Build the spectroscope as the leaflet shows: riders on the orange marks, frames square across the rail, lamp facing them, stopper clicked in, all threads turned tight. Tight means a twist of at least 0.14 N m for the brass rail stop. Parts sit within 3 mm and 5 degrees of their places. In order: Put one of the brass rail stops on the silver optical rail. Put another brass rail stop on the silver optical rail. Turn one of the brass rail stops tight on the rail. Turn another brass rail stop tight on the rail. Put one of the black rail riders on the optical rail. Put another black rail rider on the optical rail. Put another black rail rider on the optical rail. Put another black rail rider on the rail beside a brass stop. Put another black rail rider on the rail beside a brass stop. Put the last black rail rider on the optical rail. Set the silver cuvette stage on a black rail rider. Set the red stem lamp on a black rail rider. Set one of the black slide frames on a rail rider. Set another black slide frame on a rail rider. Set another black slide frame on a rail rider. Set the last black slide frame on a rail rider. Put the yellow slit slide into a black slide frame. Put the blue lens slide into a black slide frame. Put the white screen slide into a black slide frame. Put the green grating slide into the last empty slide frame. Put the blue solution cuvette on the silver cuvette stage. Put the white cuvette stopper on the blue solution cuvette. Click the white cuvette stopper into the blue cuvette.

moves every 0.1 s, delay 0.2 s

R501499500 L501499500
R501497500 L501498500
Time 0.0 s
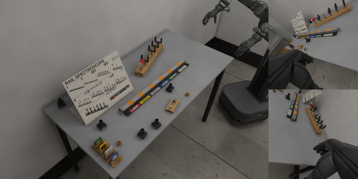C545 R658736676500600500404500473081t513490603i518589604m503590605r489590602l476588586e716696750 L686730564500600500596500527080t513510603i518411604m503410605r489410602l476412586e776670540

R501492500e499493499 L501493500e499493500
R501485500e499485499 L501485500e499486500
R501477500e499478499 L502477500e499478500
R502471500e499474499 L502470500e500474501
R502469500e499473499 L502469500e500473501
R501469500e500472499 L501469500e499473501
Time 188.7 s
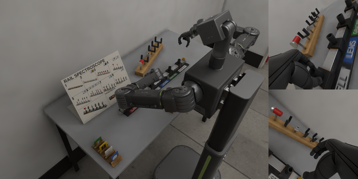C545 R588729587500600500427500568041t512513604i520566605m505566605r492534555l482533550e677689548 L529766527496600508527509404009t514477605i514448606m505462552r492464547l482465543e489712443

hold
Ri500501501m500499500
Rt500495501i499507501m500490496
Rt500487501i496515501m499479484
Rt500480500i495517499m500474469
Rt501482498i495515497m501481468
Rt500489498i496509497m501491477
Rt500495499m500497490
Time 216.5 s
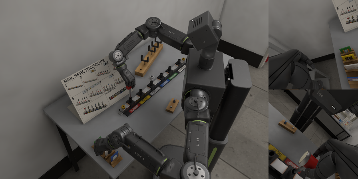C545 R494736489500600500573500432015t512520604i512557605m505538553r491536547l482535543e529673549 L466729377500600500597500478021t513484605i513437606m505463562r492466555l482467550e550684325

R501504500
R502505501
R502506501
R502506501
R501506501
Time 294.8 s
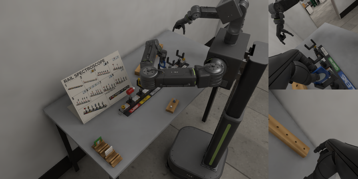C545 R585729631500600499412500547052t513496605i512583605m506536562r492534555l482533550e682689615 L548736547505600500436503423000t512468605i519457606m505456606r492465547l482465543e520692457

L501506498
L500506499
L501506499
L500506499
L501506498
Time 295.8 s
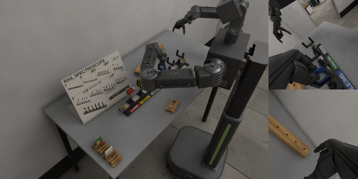C545 R585729631500600499412500547052t513496605i512583605m506536562r492534555l482533550e682689615 L548741547505600500436503423000t513468605i519457606m505456606r492465547l482465543e520695457

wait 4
L501500497
hold
L500500497
hold
L500499498
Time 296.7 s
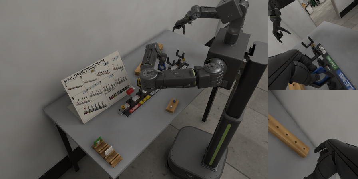C545 R585729631500600499412500547052t513496605i512583605m506536562r492534555l482533550e682689615 L548741547505600500436503423000t513468605i519457606m505456606r492465547l482465543e520695457

hold
hold
L500499498500503500500
L500499498500505500500
hold
hold
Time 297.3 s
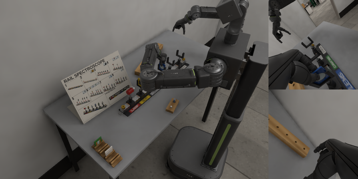C545 R585729631500600499412500547052t513496605i512583605m506536562r492534555l482533550e682689615 L548741547505600500434503425000t513468605i519457606m505456606r492465547l482465543e520695457

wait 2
Lt501491497i500503499m500504498
Lt499500500i500499500m500501500
Lt500501500m500499500
L501498499t500501500i500498501m500498500
L501489499t501501500i500497501m500497500
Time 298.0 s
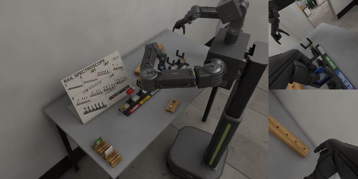C545 R585729631500600499412500547052t513496605i512583605m506536562r492534555l482533550e682689615 L548741547505600500433503426001t512470605i519457606m505456606r492465547l482465543e520696457

L500478498t501502500i500495501m500497500
L497470492501499501500t500507500i499493499m500492500r500501503l500500502
L493470484500496500500t500505499i500491499m500492499l500501503
L484479468500491500500t500503499i501491499m500494499r500502504l501502503e499485463
Re499497501 L476490454499486500500i501496499r500501505l500501504
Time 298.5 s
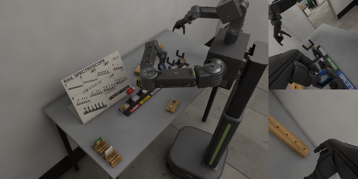C545 R585729631500600499412500547052t513496605i512583605m506536562r492534555l482533550e682689615 L548734546505600500433503425011t513474605i519452607m505450606r492465549l482465544e520692455

L469498442499483501500
L466502437499482501500l500500503
L465504435499481501500r500499502
L465504435499481500500
L466504435498481500500
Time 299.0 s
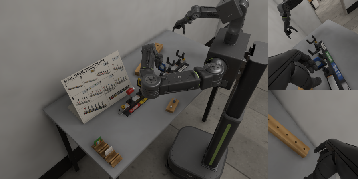C545 R585729630500600499412500547052t513496605i512583605m506536562r492534555l482533550e682688615 L536731525504600501451502413017t513476604i520446605m505445605r492467554l482467549e524688429

L467504437498481500500
L468505440498482501500
L469507443499483501500
L469510443499483501500
L468513441499483500500
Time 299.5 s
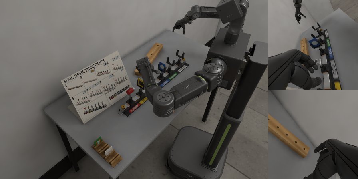C545 R585729630500600499412500547052t513496605i512583605m506536562r492534555l482533550e682688615 L522733499503600500477501403017t513476604i520446605m505445605r492466556l482467550e537688405

L467515439499482501500
L467516437499481501500
L466516437499481501500
L466516437499481501500
L466517437499481501500
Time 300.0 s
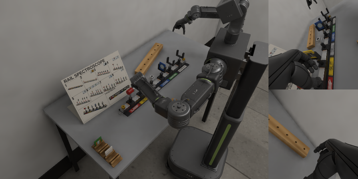C545 R585729630500600499412500547052t513496605i512583605m506536562r492534555l482533550e681688615 L508739474502600501503501400017t513476604i520446605m505445605r492466556l482467550e552686392

L466517437499481501500
L466517437499481501500
L466516437499481501500
L466516437499481501500
L466517437499481501500
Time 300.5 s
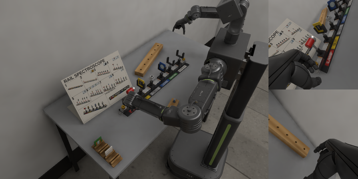C545 R585729630500600499412500547052t513496605i512583605m506536562r492534555l482533550e681688615 L492747445502600501533500406017t513476604i520446605m505445605r492466556l482467550e559684387

L466517437499481501500
L466517437499481501500
L466516438499481501500
L467516439499481502500
L469515443499482502500
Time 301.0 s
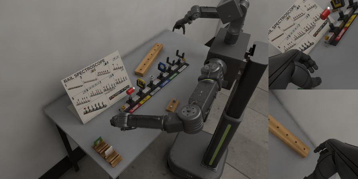C545 R585728630500600500412500547052t513496605i512583605m506536562r492534555l482533550e681688615 L478753421501600501555500417017t513476604i520446605m505445605r492466556l482467550e557685388

L473513450498484502500
L482509468499489501500
L491504485
L498501497
hold
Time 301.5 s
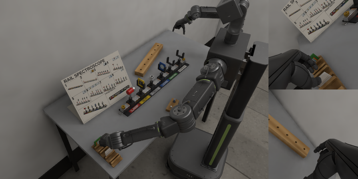C545 R585728630500600500412500547052t513496605i512583605m506536562r492534555l482533550e681688615 L467759399500600500573500431017t513476604i520446605m505445605r492466556l482467550e550690392

hold
hold
hold
L501500501
L501500502
hold
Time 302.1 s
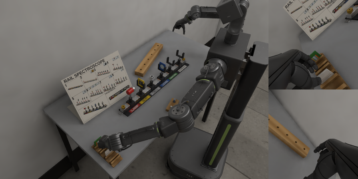C545 R585728630500600500412500547052t513496605i512583605m506536562r492534555l482533550e681688615 L466759399500600500573500432017t513476604i520446605m505445605r492466556l482467550e550690393

hold
hold
L501506500500501500500
L501513500
L501518500
L501518500
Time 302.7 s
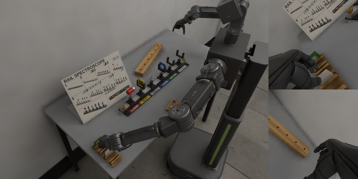C545 R585728630500600500412500547052t513496605i512583605m506536562r492534555l482533550e681688615 L467760400500600500573500431017t513476604i520446605m505445605r492466556l482467550e550690393

L501513500
hold
hold
hold
Lt500498500i500502500m500502500
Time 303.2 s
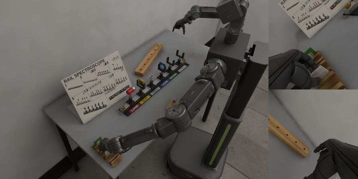C545 R585728630500600500412500547052t513496605i512583605m506536562r492534555l482533550e681688615 L466766400500600500573500431017t513476604i520446605m505445605r492466556l482467550e548693395

Lt500495500i500504500m500505500
hold
Lt500496500i500504500m500505500
Lt500496500i500504500m500505500
Lt500496500i500504500m500505500
Lt500496500i500505500m500505500
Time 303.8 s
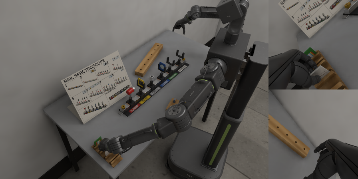C545 R585728630500600500412500547052t513496605i512583605m506536562r492534555l482533550e681688615 L466766400500600500573500431007t513471604i520451605m505451605r492466556l482467550e548693395

Lt500496500i500505500m500505500
Lt500499500m500501500
Lt500493498i499502499m500502498r500500499
Lt501487495i499503498m500505497r500500497l500500498
Lt502483493i498505497m500507496
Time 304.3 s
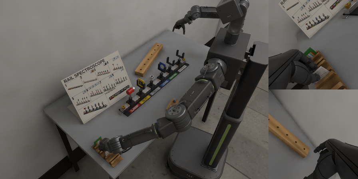C545 R585728630500600500412500547052t513496605i512583605m506536562r492534555l482533550e681688615 L466766400500600500573500431001t513470605i520456606m505455606r492466556l482467550e548693395

Ll501500498
L502497500i498508497m499508496r499500498l501499498
L502494500i499508497r499500498
L502485500t501486495r500500498l500500498
L502476501
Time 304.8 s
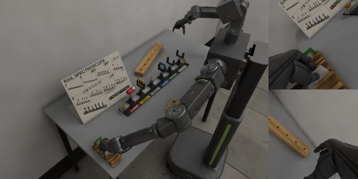C545 R585728630500600500412500547052t513496605i512583605m506536562r492534555l482533550e681688615 L467766400500600500573500431000t513467604i519455605m506455605r492466552l483466547e548692394

L504467505r500500498l500500498
L507463513500499500500
L514463527500497499500
L520465542500494499500t501485494r500499498l500499499
L525466552501493500500
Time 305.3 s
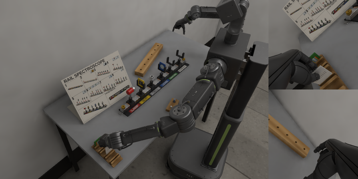C545 R585728630500600500412500547052t513496605i512583605m506536562r492534555l482533550e681688615 L468755402500600499573500432000t513467604i520455605m505456605r492466549l482466544e554687390

L527466557501493500500
L528466558501493500500
L529467559501493500500
L529468559501492500500
L528468559501492500500e503499498
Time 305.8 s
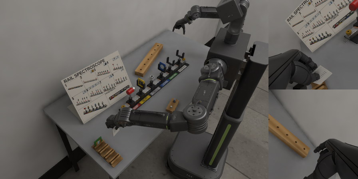C545 R585728630500600500412500547052t513496605i512583605m506536562r492534555l482533550e681688615 L478741424500600499580499439000t513467604i520455605m505455605r492465548l482465544e564680384

L528468558501492499500
L527468557501493499500
L525471551501494499500
L521476543501495500500t502485494r500499499l500499499
L514484527500496500500
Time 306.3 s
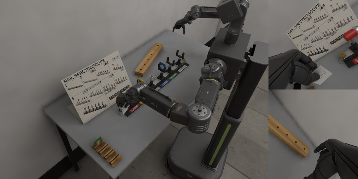C545 R585729630500600500412500547052t513496605i512583605m506536562r492534555l482533550e681688615 L489727449500600499586500449000t513467604i520455605m505455605r492465548l482465544e562680385

hold
hold
hold
hold
hold
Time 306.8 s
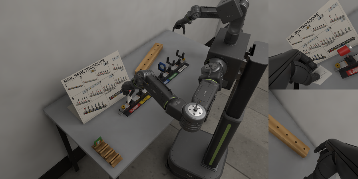C545 R585729630500600500412500547052t513496605i512583605m506536562r492534555l482533550e681688615 L494722458500600499588499453000t513467604i520455605m505455605r492464547l482464543e559681387

B500500499
B499501490
B496502473
B494504455
B492505443
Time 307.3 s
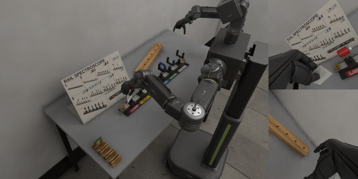C545 R590729631500600499413500550052t513496605i512583605m506536562r492534555l482533550e686688613 L492722462501600500586499450000t513467604i520455605m505455605r492464547l482464543e556681389

B492505439
B492504442
B494504452
B496503468
hold
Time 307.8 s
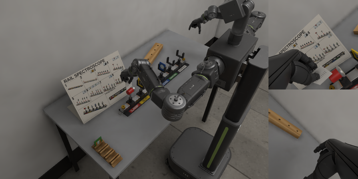C545 R621728634500600500425500566052t513496605i512583605m506536562r492534555l482533550e711688597 L492722488500600499575499433000t513467604i520455605m505455605r492464547l482464543e539681403

hold
hold
hold
hold
L513499512500506500500
